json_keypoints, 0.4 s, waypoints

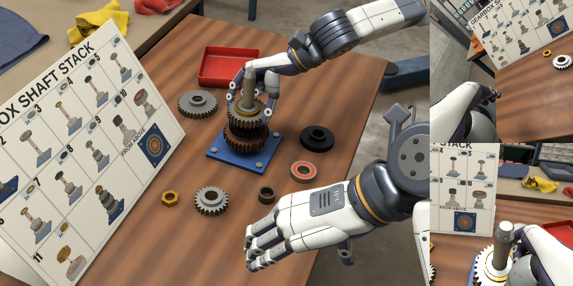R 650 -262 842, 26 43 -87, 86 -52 0, 49, tips 13 2 125, 16 89 126, 6 45 62, -11 42 56, -22 41 51. L 544 120 928, 0 0 -100, -100 0 0, 96, tips 15 12 123, 21 -106 124, 4 -106 125, -13 -107 122, -28 -104 102. Base. Camera 600 469 1435, 11 -72 -69, -99 -16 0
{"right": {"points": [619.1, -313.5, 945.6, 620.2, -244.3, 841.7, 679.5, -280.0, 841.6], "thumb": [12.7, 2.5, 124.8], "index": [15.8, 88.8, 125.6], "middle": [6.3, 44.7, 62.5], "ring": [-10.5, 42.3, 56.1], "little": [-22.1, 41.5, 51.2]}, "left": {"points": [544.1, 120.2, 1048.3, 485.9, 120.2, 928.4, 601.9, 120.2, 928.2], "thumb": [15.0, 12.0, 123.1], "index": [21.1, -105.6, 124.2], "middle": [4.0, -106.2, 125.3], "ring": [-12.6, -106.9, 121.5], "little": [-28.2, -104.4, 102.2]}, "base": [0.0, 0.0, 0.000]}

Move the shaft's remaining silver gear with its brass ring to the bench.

{"right": {"points": [616.9, -314.0, 994.4, 625.2, -248.8, 890.5, 671.4, -276.5, 890.7], "thumb": [19.6, 44.5, 118.8], "index": [18.4, 47.7, 117.9], "ring": [-10.8, 42.6, 55.8], "little": [-21.3, 40.7, 51.9]}, "left": {"points": [542.9, 120.7, 1049.0, 484.9, 120.6, 929.0, 600.9, 120.6, 928.9]}}
